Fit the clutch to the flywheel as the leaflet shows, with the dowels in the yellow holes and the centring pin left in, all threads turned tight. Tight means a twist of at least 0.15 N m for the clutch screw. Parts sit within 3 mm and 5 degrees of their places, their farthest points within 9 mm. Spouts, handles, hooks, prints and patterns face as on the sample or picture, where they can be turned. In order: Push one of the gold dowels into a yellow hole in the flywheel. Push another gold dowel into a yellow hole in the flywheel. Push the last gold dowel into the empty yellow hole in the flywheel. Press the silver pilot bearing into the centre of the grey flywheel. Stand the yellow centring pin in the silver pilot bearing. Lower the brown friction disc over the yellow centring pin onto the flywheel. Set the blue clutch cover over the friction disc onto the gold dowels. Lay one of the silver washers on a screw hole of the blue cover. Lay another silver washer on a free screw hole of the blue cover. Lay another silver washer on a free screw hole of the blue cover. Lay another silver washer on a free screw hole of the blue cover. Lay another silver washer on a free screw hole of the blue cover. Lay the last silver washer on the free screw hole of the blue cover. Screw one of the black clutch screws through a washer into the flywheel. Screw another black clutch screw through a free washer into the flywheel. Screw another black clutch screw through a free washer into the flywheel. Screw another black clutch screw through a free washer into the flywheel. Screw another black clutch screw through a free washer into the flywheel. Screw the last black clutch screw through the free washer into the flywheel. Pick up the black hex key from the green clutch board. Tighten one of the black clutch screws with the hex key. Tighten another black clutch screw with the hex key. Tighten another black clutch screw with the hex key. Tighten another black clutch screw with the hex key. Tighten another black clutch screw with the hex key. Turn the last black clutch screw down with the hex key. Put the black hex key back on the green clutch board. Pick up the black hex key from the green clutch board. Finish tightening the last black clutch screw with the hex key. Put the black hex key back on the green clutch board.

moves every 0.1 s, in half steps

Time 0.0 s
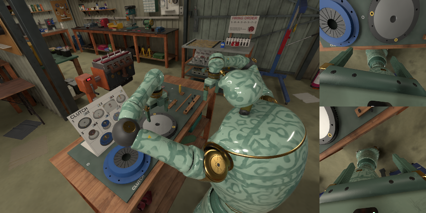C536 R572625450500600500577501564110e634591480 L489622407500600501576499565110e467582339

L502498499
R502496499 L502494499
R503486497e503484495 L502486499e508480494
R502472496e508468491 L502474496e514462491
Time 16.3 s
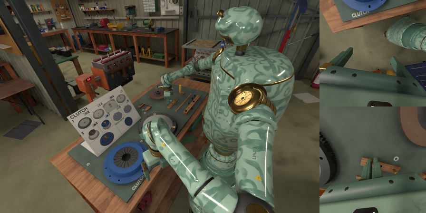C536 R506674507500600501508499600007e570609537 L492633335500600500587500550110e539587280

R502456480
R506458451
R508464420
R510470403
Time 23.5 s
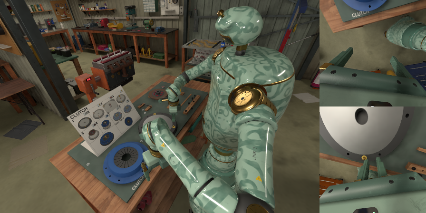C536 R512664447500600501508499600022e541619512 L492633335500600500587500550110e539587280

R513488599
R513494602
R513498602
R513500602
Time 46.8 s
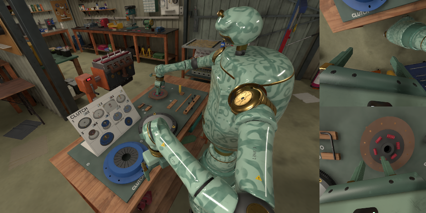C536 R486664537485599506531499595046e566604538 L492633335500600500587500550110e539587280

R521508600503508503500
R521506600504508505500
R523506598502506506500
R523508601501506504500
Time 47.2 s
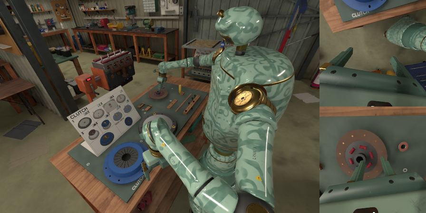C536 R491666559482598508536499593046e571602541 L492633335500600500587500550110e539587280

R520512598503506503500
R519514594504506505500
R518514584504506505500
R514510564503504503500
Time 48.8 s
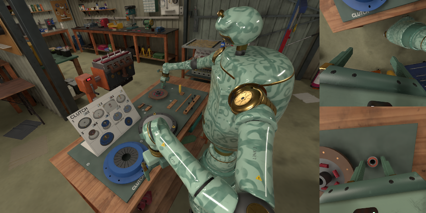C536 R498677586479597511541499591046e565606537 L492633335500600500587500550110e539587280

hold
R500500500500500500460
R500500500500500500460
R500498500500500500468
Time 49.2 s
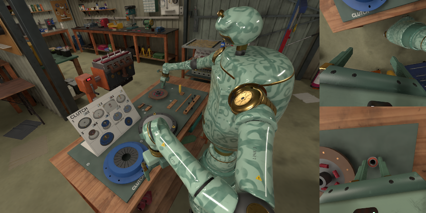C536 R497677586479597511541499591031e565606537 L492633335500600500587500550110e539587280

hold
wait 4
R502482493
R500464482
R497456453
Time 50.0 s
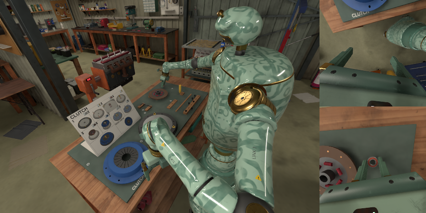C536 R497673584479597512542498591031e568604539 L492633335500600500587500550110e539587280

R494458424
R494466406
R492474397
R491480393
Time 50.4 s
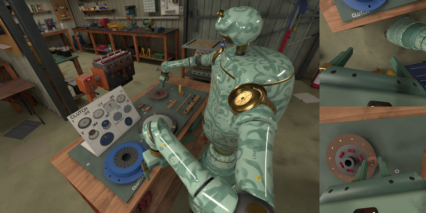C536 R495666565478597512541498591031e576600542 L492633335500600500587500550110e539587280

R491484393
R491488393
R489492391
R489492391
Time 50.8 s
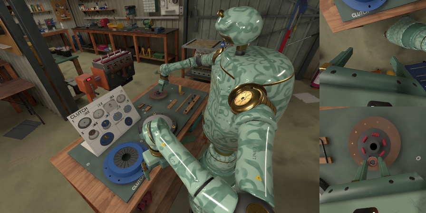C536 R493664541478597512541498591031e576601542 L492633335500600500587500550110e539587280

R491492393
R491490393
R491490393
R489490394
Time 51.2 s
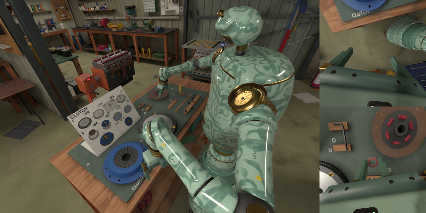C536 R491662517478597511541499591031e569607538 L492633335500600500587500550110e539587280

R490490396
R492492394
R491494393
R491496393
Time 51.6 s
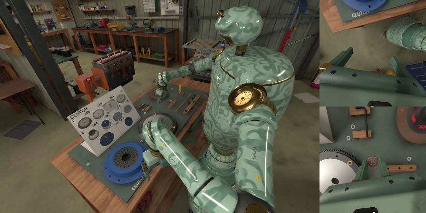C536 R488661497478597511542499591031e557612530 L492633335500600500587500550110e539587280

R492496391
R491496393e443526438
R491498393
R492500394
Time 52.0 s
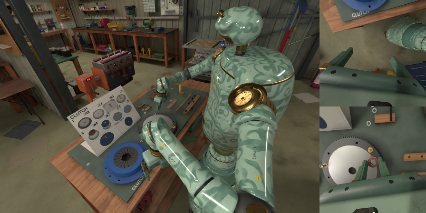C536 R486660470479597511542499591031e544618517 L492633335500600500587500550110e539587280

R492502397
R492508407
R495514423
R498522452
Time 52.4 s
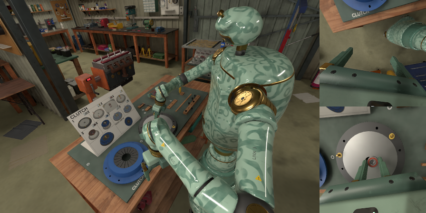C536 R484662449479597511542498591031e534620502 L492633335500600500587500550110e539587280

R498528479
R500520494
hold
hold
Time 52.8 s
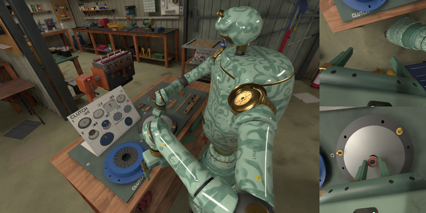C536 R483667446478597511541499591031e535622499 L492633335500600500587500550110e539587280

hold
hold
R500510500
R503518500
R503520500
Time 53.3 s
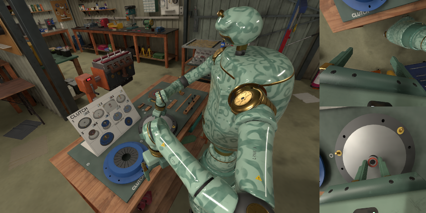C536 R483669446478597511541499591031e535623499 L492633335500600500587500550110e539587280

R503518500
R502512499
R500506500
R500506500
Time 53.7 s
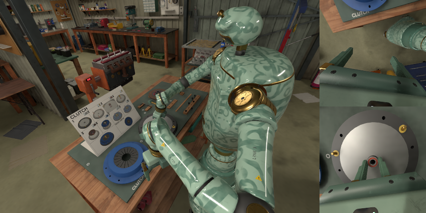C536 R484672446478597511541499591031e536624499 L492633335500600500587500550110e539587280

R500506500
R502506499
R503508500
R503510500
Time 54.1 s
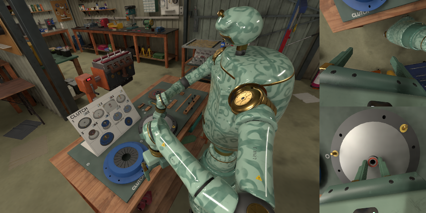C536 R484673446478597511542499591031e537625498 L492633335500600500587500550110e539587280

R501512502500500497500
R503514503
hold
hold
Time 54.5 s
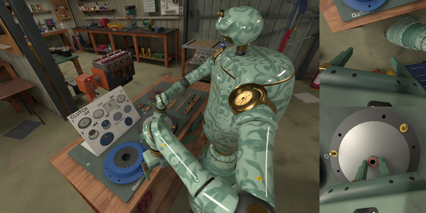C536 R484673446478597511541499591031e537625498 L492633335500600500587500550110e539587280

hold
R503504500
R503502500499500498510
R500502500499500498507
hold
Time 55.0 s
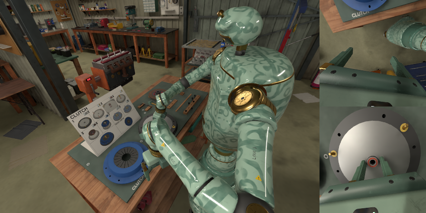C536 R484673446479597511542499591040e537625498 L492633335500600500587500550110e539587280

hold
R500498500
R503496500495500488500
R503492500491500476500
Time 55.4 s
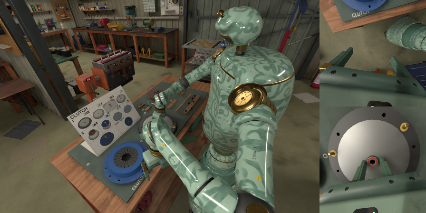C536 R484673446483598509542499591038e536624498 L492633335500600500587500550110e539587280

R500490500487500472500
R499490498488500473500
R502494499493500485500
hold
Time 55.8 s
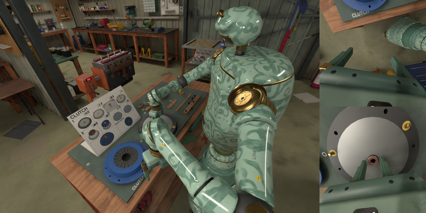C536 R484672446500600501541499591038e533621497 L492633335500600500587500550110e539587280

hold
R501498502500500500462
R498500501
R498500501
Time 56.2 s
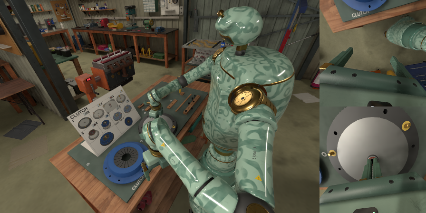C536 R484672446500600501541499591005e533621497 L492633335500600500587500550110e539587280

hold
hold
R503506500e505508493
R503510500
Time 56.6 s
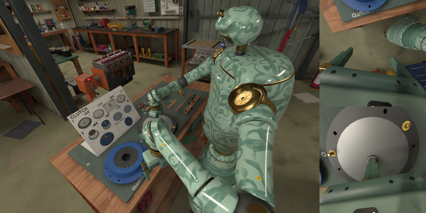C536 R484672446500600501542499591000e534622497 L492633335500600500587500550110e539587280

R503512500502500499500
R503516500
R503520500500500497500
R503522500
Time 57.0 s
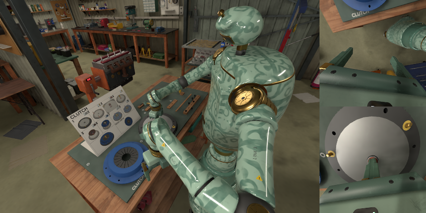C536 R484673446501600501542498591000e534622496 L492633335500600500587500550110e539587280

R503522500
R504522502
R504522502
R504522502
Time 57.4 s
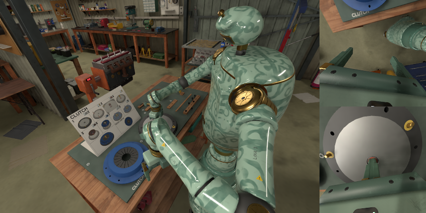C536 R484674446501600501542499591000e534623496 L492633335500600500587500550110e539587280

R504522502
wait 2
R504524502
R504526502
R504528502
hold
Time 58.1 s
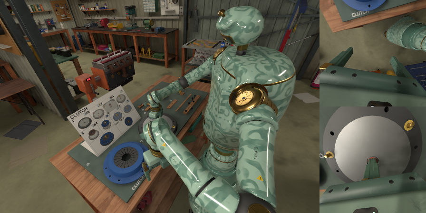C536 R484674446501600501542499591000e534623496 L492633335500600500587500550110e539587280

hold
hold
R504520502
R503514500501500502500
R503506500
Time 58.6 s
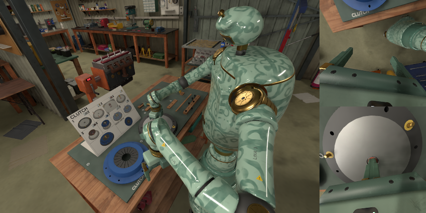C536 R484674446501600501542498591000e534623496 L492633335500600500587500550110e539587280

R503496500498500501538
R505480506
R510464518
R523462546
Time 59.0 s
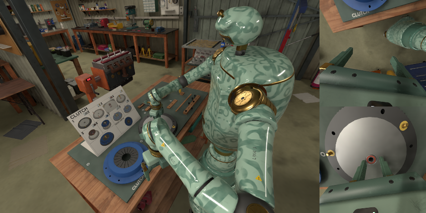C536 R485670448500600501542499591038e534621499 L492633335500600500587500550110e539587280

R534466571
R542470587e543484579
R545474593e553484578
R546476595502500499500
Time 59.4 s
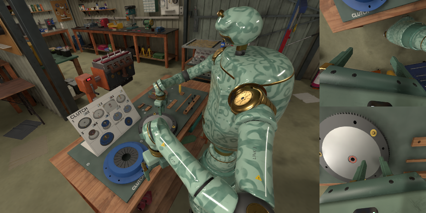C536 R493663466500600500542500591038e543618516 L492633335500600500587500550110e539587280

R546478595
R546480595
R546480595
R544482596e575466557
